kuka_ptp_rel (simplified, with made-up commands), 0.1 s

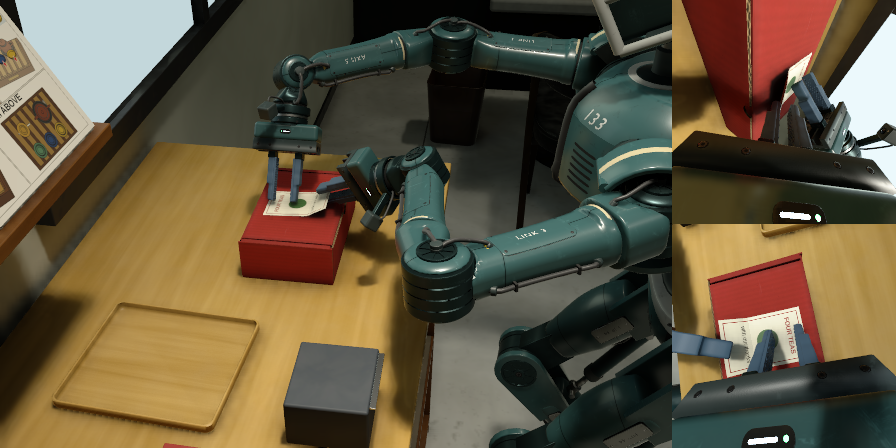R joints 95 6 -98 42 -51 70 -62, 612 35 894, -1 57 -82, 100 3 1, 28. L joints 87 36 -95 120 -155 64 2, 533 34 904, 82 -32 -48, 51 2 86, 12. Torso joints 268. Base. Camera 258 1164 1644, 19 -80 -57, -98 -21 -3

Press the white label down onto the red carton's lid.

R: PTP_REL {A1 -0.16, A2 -0.03, A3 -0.04, A4 -0.02, A5 -0.04, A6 -0.13, A7 -0.07}
L: PTP_REL {A1 1.42, A2 0.32, A3 -0.03, A4 0.44, A5 4.01, A6 -0.02, A7 -0.32}
SET_torso({t1 1.4})
